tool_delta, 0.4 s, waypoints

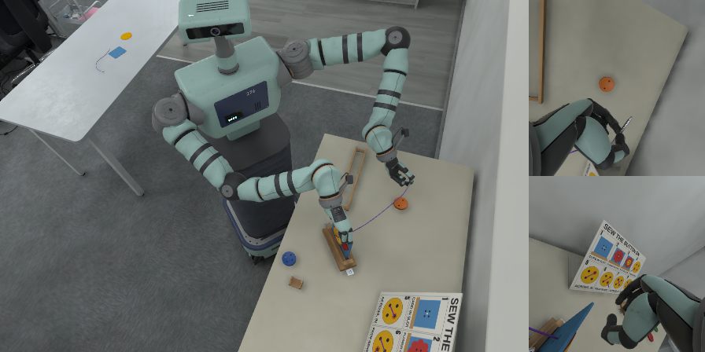R 122 927 368, 5 98 -17, 29 -18 -94, 10, tips 14 23 90, 14 55 92, 5 37 62. L 369 965 550, 62 11 -78, 10 -99 -7, 0, tips 15 -30 90, 16 -43 92, 5 -38 55. Base. Camera 1149, -10 84 54, 99 12 0

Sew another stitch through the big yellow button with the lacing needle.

R500500500500500500501t500500500i500500500m500500500 L475497502509509468500t501496499i501504498m500500500 B500500500
